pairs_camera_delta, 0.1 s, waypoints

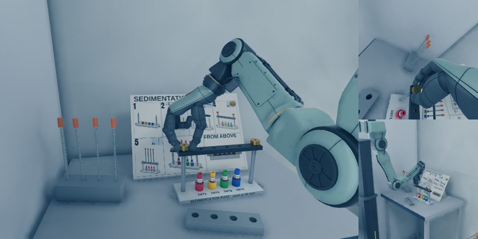R 14 66 626, -2 96 27, -98 -7 17, 21, tips 20 34 149, 31 73 151, 8 76 150, -13 48 79. Base. Camera 394, 2 -96 -27

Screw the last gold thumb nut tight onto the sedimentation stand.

position x=+0 y=+0 z=+1 grip=-18 thumb thumb_x=+2 thumb_y=+23 thumb_z=-6 index index_x=-2 index_y=-9 index_z=-4 middle middle_x=+0 middle_y=-8 middle_z=-4 ring ring_x=+0 ring_y=+0 ring_z=-3 | base forward=+0 left=+0 turn_left=-0.1
